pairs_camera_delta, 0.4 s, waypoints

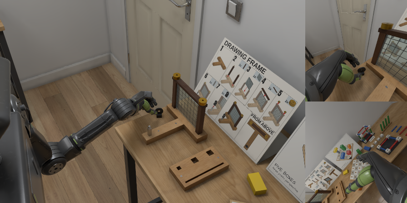R 173 286 726, 17 -35 92, 93 38 -3, 96, tips 15 -12 123, 21 106 124, 4 106 125, -13 107 122, -28 104 102. L 5 27 1443, 60 44 67, 16 75 -64, 26, tips 15 -26 124, 23 -67 125, 6 -68 125, -10 -40 66, -21 -39 60. Base. Camera 1052, -1 -74 -68

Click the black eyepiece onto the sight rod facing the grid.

R: position x=+0 y=+0 z=-1 rotation rx=+0.0 ry=+0.1 rz=-0.1 | L: position x=+12 y=+6 z=+12 rotation rx=+0.4 ry=-0.2 rz=+0.1 grip=-9 thumb thumb_x=+0 thumb_y=-5 thumb_z=+0 index index_x=+0 index_y=+5 index_z=+0 middle middle_x=+0 middle_y=+5 middle_z=+0 ring ring_x=+0 ring_y=+0 ring_z=+0 little little_x=+0 little_y=+0 little_z=+1 | base forward=+0 left=+0 turn_left=+0.0
